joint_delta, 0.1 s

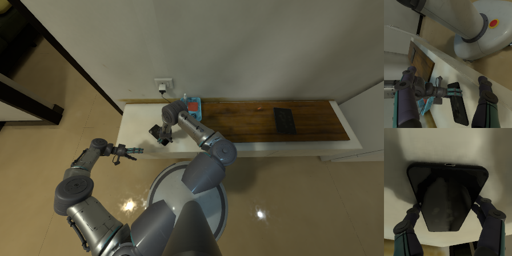R joints 93 4 15 85 -142 -15 34, 374 -124 12, 33 8 -94, -20 98 1, 73, tips 0 -44 96, 8 41 96, -8 38 97. L joints 96 12 41 59 -4 -82 -110, 318 44 182, -64 -51 -58, 23 59 -77, 83, tips 0 50 96, 8 -49 97, -8 -49 97. Torso joints 24. Camera 22 -43 830, 29 -30 -91, -72 -69 0

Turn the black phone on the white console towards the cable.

R498532516522422502457485t500526501i500479501m500483501 L496486508496467530438500
